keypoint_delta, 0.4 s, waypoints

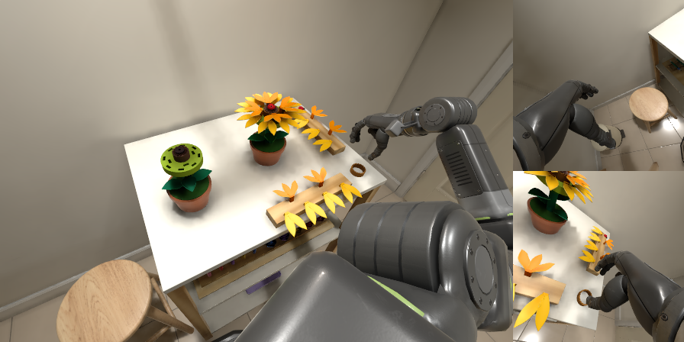R 319 447 501, -5 100 8, -39 -9 92, 55, tips 15 12 124, 24 82 125, 7 81 126, -10 41 66, -22 39 60. L -468 268 4, 0 100 1, 60 0 -80, 96, tips 15 12 123, 21 -106 124, 4 -106 125, -13 -107 122, -28 -104 102. Base. Head -47 46. Camera 1364, 3 74 67, 100 -4 0

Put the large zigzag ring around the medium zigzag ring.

R529567503503502510492498504t500500500i500500500r500500500l500500500 L500500500 B500500500 E500500
